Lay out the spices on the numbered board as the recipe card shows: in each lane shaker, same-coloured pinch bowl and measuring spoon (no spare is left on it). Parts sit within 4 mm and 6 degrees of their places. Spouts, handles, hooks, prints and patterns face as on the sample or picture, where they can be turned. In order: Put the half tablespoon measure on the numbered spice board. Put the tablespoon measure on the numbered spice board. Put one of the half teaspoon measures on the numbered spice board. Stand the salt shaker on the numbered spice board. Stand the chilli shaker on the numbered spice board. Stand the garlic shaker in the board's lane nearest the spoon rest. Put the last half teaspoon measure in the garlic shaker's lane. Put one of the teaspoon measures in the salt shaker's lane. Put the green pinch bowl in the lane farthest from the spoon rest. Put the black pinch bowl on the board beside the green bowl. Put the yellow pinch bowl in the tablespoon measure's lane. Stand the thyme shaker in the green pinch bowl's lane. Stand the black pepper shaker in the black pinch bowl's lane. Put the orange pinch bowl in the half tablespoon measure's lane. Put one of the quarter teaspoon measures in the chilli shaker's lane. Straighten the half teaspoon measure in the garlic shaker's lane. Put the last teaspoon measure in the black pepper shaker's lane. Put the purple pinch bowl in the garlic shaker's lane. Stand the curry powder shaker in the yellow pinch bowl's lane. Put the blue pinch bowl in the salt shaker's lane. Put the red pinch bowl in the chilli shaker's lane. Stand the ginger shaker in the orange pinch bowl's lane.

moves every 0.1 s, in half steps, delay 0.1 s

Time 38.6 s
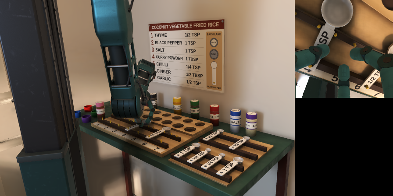C516 R487607517508600501568496426032t500466652i517510653m483510653e478563441

R611492456498500504500
R613496456498500502500
R613500456500500502500
R613500456499500504500
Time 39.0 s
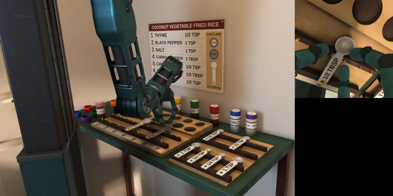C516 R511605507505600501568498427033t500465653i517510653m483510653e483562440

R613502456
R613502456498500502500
R611506456498500502500
R604510459498500502500
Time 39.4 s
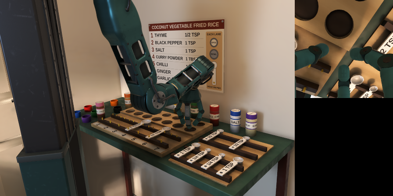C516 R535606497502600501568499427033t500465653i517510653m483510653e494560442

R587516465498500502500
R568522473
R543526483500500500500
R521524493
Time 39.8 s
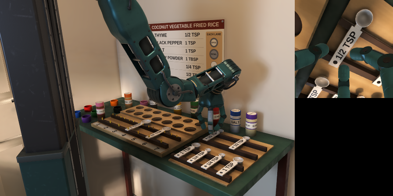C516 R553610490500600500568500427033t500465653i517510653m483510653e507556444

R506516497
hold
hold
hold
R500510502
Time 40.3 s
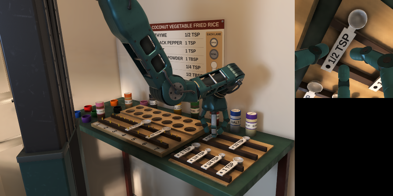C516 R555613489500600500568500427033t500465653i517510653m483510653e509555444

R500518502498502500500
R500520502
R500518500
R500510500
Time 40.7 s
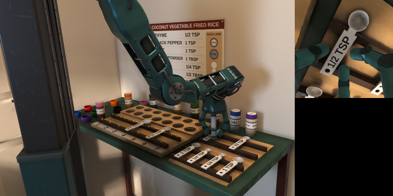C516 R555616489500600499567499426033t500465653i517510653m483510653e509555445

R498504500
hold
R500500500
Rt500509500
